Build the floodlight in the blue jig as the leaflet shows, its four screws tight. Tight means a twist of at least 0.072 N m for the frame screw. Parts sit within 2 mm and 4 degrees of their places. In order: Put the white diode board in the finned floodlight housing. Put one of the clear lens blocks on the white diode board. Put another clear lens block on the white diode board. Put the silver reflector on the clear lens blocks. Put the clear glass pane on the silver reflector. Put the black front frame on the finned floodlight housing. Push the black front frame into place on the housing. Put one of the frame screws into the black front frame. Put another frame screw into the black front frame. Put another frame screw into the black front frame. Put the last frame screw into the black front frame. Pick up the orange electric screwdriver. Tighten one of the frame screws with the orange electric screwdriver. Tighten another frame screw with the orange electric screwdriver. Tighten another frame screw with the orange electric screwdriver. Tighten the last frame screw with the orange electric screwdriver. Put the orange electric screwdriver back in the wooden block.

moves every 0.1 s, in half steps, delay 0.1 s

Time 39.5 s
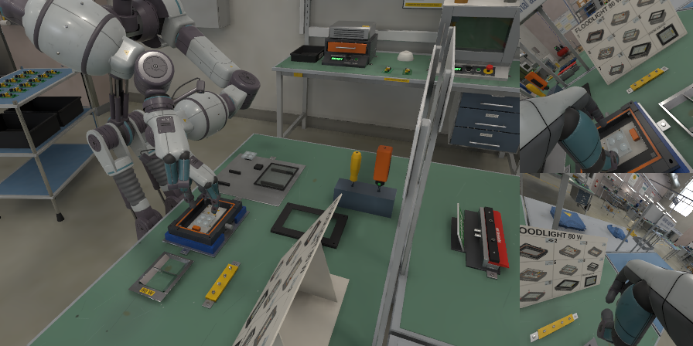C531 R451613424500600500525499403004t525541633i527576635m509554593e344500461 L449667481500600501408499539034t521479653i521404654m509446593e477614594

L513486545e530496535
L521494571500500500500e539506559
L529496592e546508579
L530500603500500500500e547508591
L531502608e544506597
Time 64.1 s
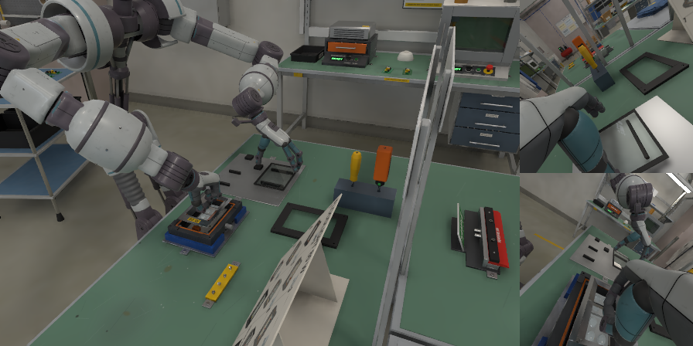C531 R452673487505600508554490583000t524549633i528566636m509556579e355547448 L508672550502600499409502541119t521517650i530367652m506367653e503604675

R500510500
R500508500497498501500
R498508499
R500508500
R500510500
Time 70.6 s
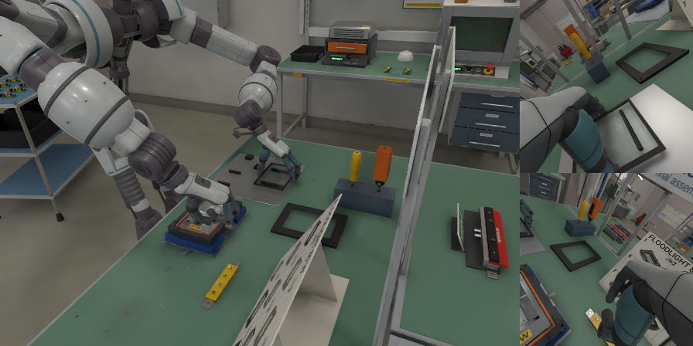C531 R464653439501600501600499495004t524541633i527576635m509554593e357521453 L508683551502600499409502541116t521513652i530376654m506376654e500609675

R502498486
R502500495497502501500
R498502499499500502500
hold
hold
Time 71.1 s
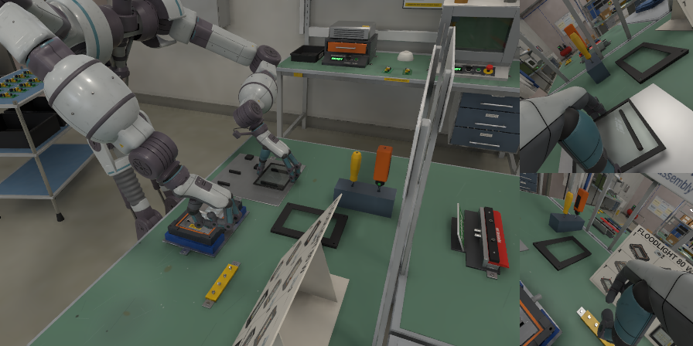C531 R465653435500600500599500487004t524541633i527576635m509554593e362517455 L508683551501600500409502541116t522513652i530376654m506376654e500609675

L500492500
L500480500
L498460495
L491444490e515480491
L478438475e517482472
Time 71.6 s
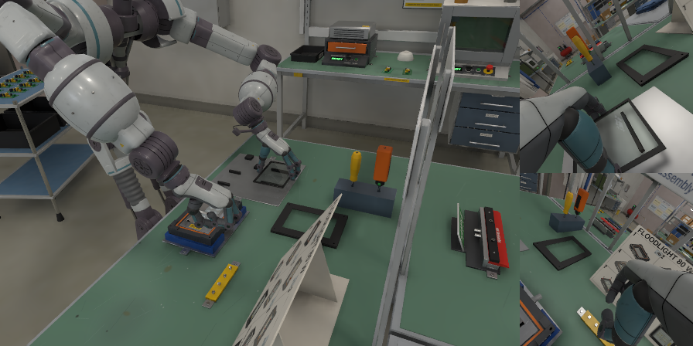C531 R465653435500600500599500487004t524541633i527576635m509554593e362517455 L508679550502600499409502541116t522513652i530376654m506376654e501608675

L463442460e512490453
L447454437e505500425
L436472423e498510407
L427488417e491520397
L428494415e486522395
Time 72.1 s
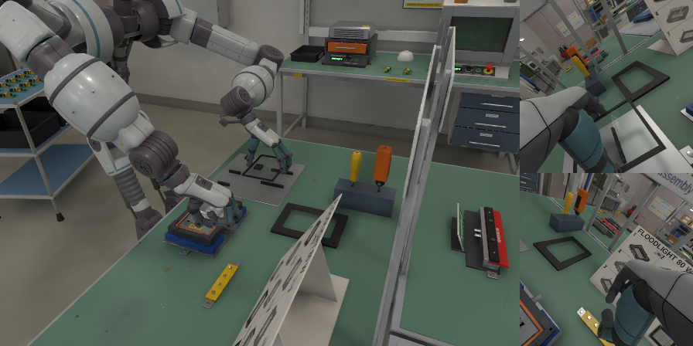C531 R465653435500600500599500487004t524541633i527576635m509554593e362517455 L497667538502600499409502541116t522513652i530376654m506376654e503607661

L428498415e479520394
L426498415e472518396
L426498416500500500500e468516396
L426500416e464516399
L426500416e461514401
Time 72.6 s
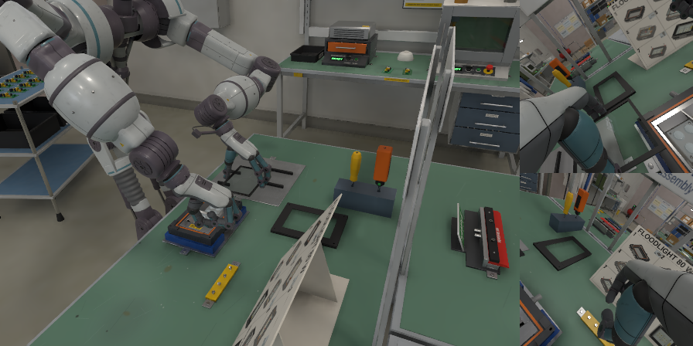C531 R465653435500600500599500487004t524541633i527576635m509554593e362517455 L478666515502600500409502541116t522513652i530376654m506376654e497612633

L428498415500500500500e456510402
L427498417e451506404
L428500420e449506409
L438500428e452502422
L449504442e458502437
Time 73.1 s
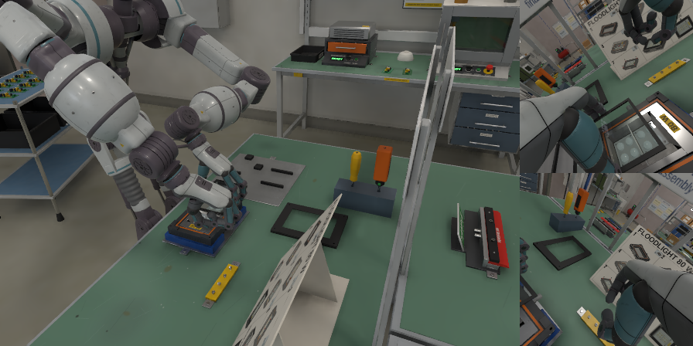C531 R465653435500600500599500487004t524541633i527576635m509554593e362517455 L459666493502600501409501541116t522513652i530376654m506376654e485614607

L467506461e471502461
L481510478499500502500
L494516493
L498516499
L499510502
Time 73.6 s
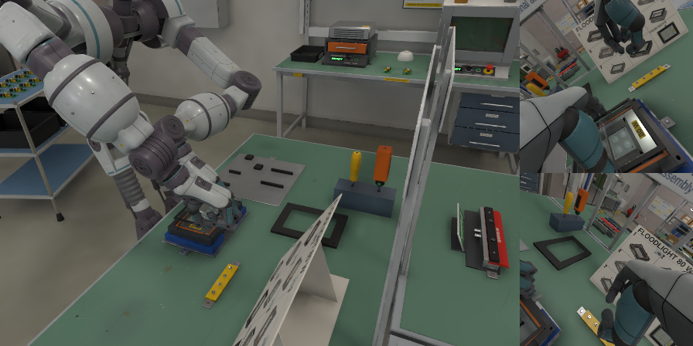C531 R465653435500600500599500487004t524541633i527576635m509554593e362517455 L451669483501600501409501540116t522513652i530376654m506376654e478616597

hold
hold
L500500500
L499502502
L497504501501500498500
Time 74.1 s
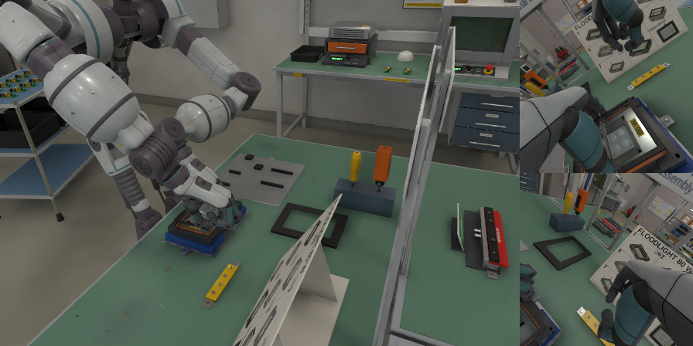C531 R465653435500600500599500487004t524541633i527576635m509554593e362517455 L451670483501600500409501541116t522513652i530376654m506376654e478616597

L497506501503500499500
L498506499503500499500
L498504499
L500504500
hold
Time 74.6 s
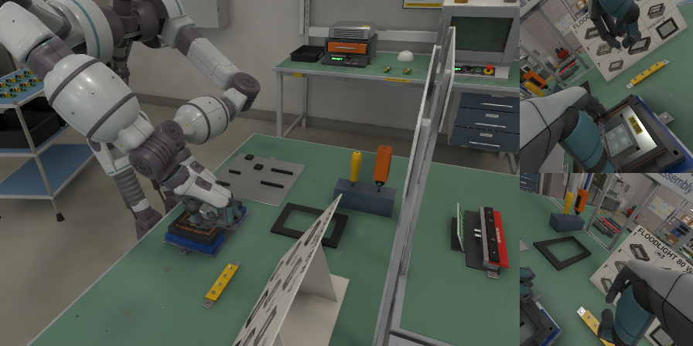C531 R465653435500600500599500487004t524541633i527576635m509554593e362517455 L450672483502600502409501541116t522513652i530376654m506376654e477617597

L500502500
L500504500
hold
L500498500
hold
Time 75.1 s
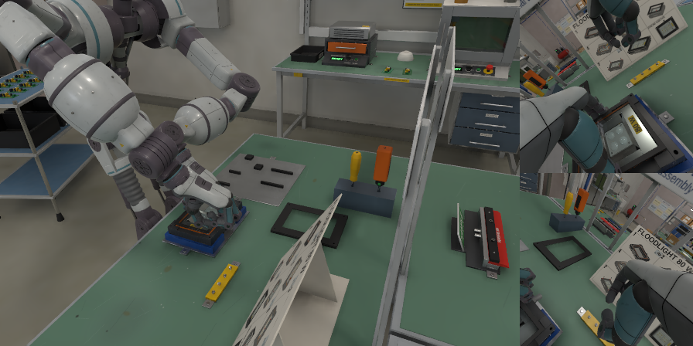C531 R465653435500600500599500487004t524541633i527576635m509554593e362517455 L450673483502600502409501541116t522513652i530376654m506376654e477617597

L500498500
hold
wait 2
L500500500t499490503i499506502m500503501
Lt500496501i500502500m500501500
Lt500501500i500501500m500499500
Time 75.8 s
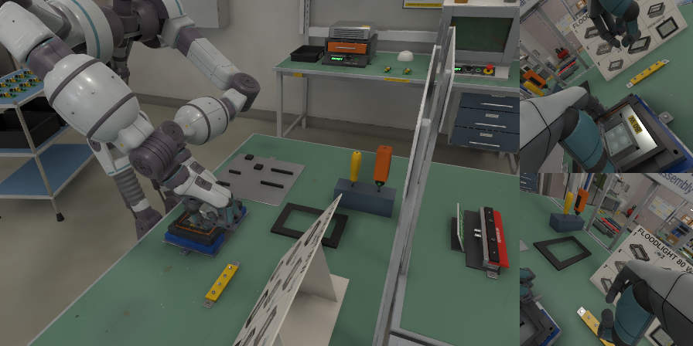C531 R465653435500600500599500487004t524541633i527576635m509554593e362517455 L450673483502600502409501541117t522513652i530376654m506375654e477617597

Li500499500
Lt500501500m500499500
Li500496500m500497500
Li500496499m500495500
hold
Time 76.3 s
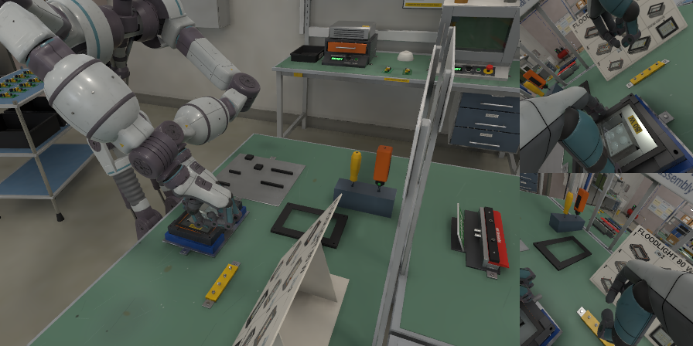C531 R465653435500600500599500487004t524541633i527576635m509554593e362517455 L450673483502600502409501541119t522514652i530373654m506374654e477617597

Lt500499500m500498500
hold
L500498500499500497500
hold
L499498502497500497500
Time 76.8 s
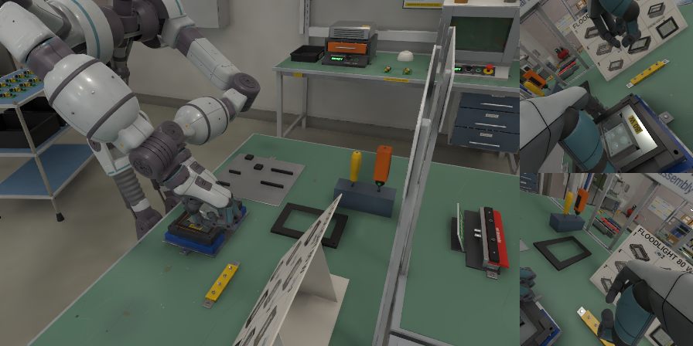C531 R465653435500600500599500487004t524541633i527576635m509554593e362517455 L450673483502600502409502541119t522513652i530371653m506370654e477617597

L502500501499500497500
L505500498
L507500494
L509500495
hold
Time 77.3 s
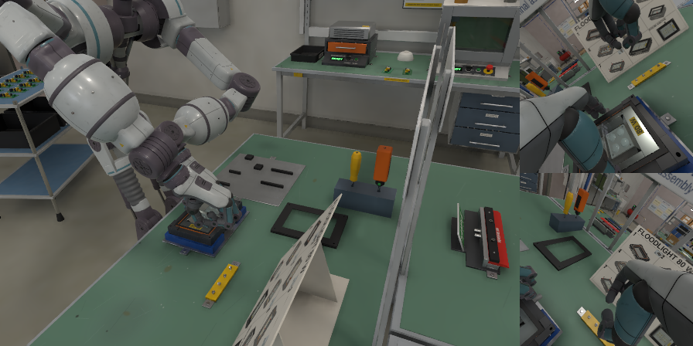C531 R465653435500600500599500487004t524541633i527576635m509554593e362517455 L451672483504600501409503541119t522514652i530371653m506370654e477617597

hold
L500492500
L500484500
L500474500
L500472500
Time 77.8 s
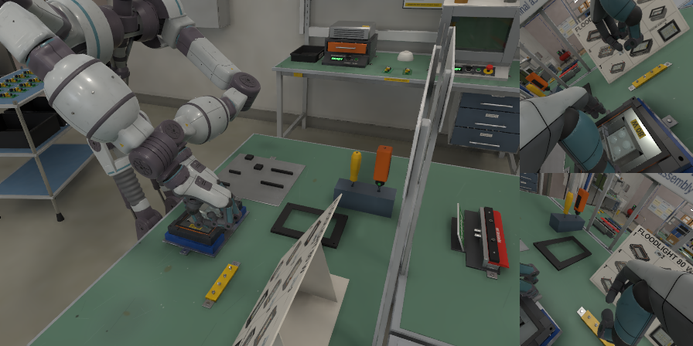C531 R465653435500600500599500487004t524541633i527576635m509554593e362517455 L452671483504600501409503541119t522514652i530371653m506370654e477616597

L500480500
hold
hold
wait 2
Li499500500m500506500
Li497500500m500534495
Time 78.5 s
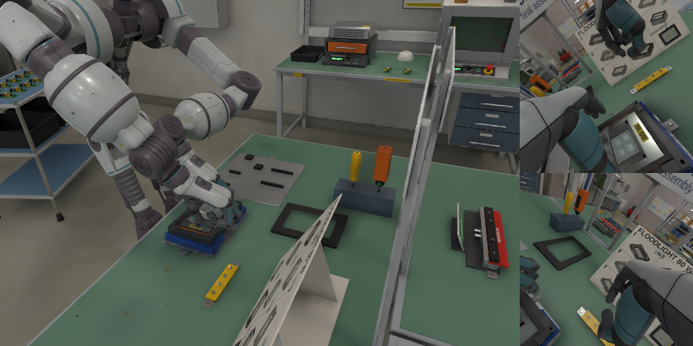C531 R465653435500600500599500487004t524541633i527576635m509554593e362517455 L452667483504600501409503541119t522514652i530371653m506370654e478615596

Li494500499m501564471
Li493500499m502561449
Lm502535449
Lm501511470
hold
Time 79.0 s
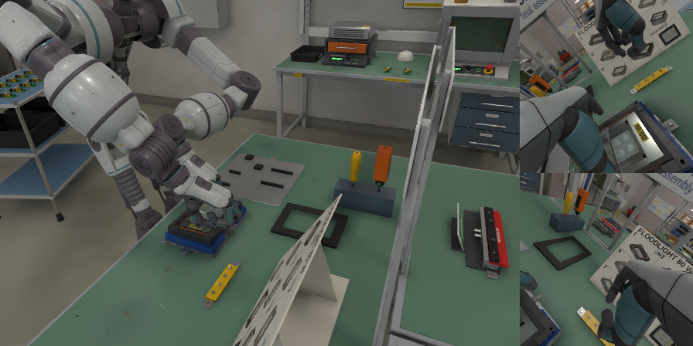C531 R465653435500600500599500487004t524541633i527576635m509554593e362517455 L452667483504600501409503541086t522513652i522371652m508443605e478615596

Lm500501496
hold
hold
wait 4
L508490501500504500500t500493501i500509502
L519484502500510500500t500490501i500513502e524482515
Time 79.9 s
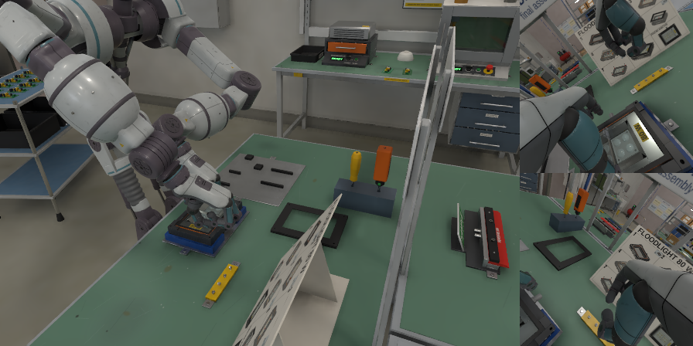C531 R465653435500600500599500487004t524541633i527576635m509554593e362517455 L452667483504600501409503541084t522513652i522371652m508445593e478615596

L535486505497518501500t500488501i500514502e538478532
L549494509497526503500t499489501i500511501e546480549
L560500512498532504500t499489500i500510500
L565500512497534503500t500489500i500511498
L568500510497534503500t500491498i500511492
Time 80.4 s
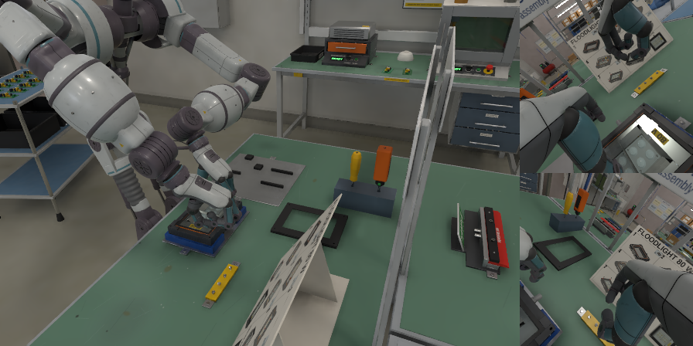C531 R465653435500600500599500487004t524541633i527576635m509554593e362517455 L463664484503600499420503559055t521494653i522392655m508446593e487610605

L568500510497536503500t501490492i502510487
L565500512495536502500t502489484i503509484e541474564
L567502512495536502500t502490483i502508489e538472561
L568500510495536502500t501493488i501503494e534474557
L568502510495534502500t500495495i500503499e529476552
